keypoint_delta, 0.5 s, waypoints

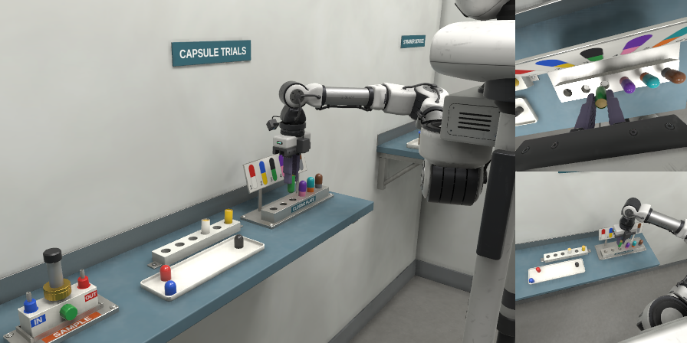R 89 384 1209, -1 100 0, 63 1 78, 19. Base. Camera 484, 0 29 96, 100 0 0

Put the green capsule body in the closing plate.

R503508505505501504500500497 B500500500
